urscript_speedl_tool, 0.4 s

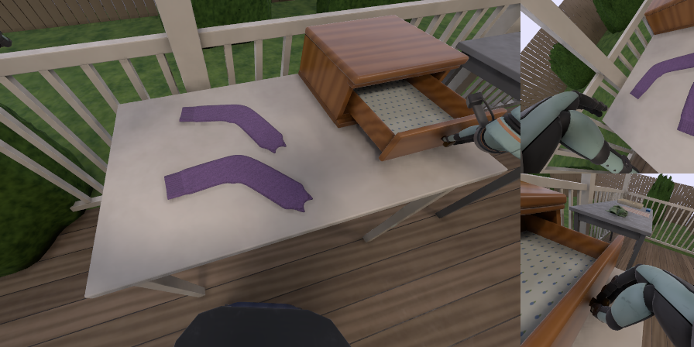R 479 376 353, -18 86 48, 96 5 27, 11, tips 19 32 102, 19 50 105, 4 60 105. L -342 112 239, 0 100 0, -4 0 -100, 81, tips 13 10 103, 18 -89 104, 3 -90 105. Base. Head 2 41. Camera 1244, -1 83 56, 100 1 0

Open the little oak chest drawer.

speedl(in_tool([0.000, 0.000, 0.000, 0.00, 0.00, 0.00]), a=5) # right
rq_move(107) # right
set_thumb([-0.014, -0.053, 0.005]) # right
set_index([-0.003, 0.051, 0.001]) # right
set_middle([0.000, 0.031, 0.000]) # right
speedl(in_tool([0.001, 0.000, 0.000, 0.00, 0.00, 0.00]), a=5) # left
rq_move(0) # left
set_thumb([0.000, 0.000, 0.000]) # left
set_index([0.000, 0.000, 0.000]) # left
set_middle([0.000, 0.000, 0.000]) # left
set_base([0.000, 0.000, 0.000])
set_head([0.00, 0.00])
